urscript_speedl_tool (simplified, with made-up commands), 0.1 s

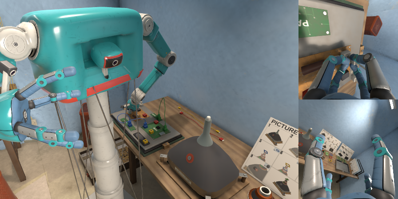R -133 184 303, 96 7 27, 27 -1 -96, 126, tips 0 -73 123, 72 0 123, 0 72 123, -72 0 123. L -135 735 1233, -31 80 51, -91 -40 7, 8, tips 0 15 122, 4 0 117, 0 -6 118, -14 0 121. Base. Camera 801, 0 47 88, 100 0 0

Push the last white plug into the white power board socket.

right: speedl(in_tool([0.000, 0.000, 0.000, 0.00, 0.00, 0.00]), a=5)
right: rq_move(0)
right: set_thumb([0.000, 0.000, 0.000])
right: set_index([0.000, 0.000, 0.000])
right: set_middle([0.000, 0.000, 0.000])
right: set_ring([0.000, 0.000, 0.000])
left: speedl(in_tool([0.006, 0.009, -0.015, 0.00, 0.00, 0.00]), a=5)
left: rq_move(255)
left: set_thumb([0.000, -0.024, -0.014])
left: set_index([-0.031, 0.000, -0.032])
left: set_middle([0.000, 0.031, -0.032])
left: set_ring([0.028, 0.005, -0.028])
set_base([0.000, 0.000, 0.00])
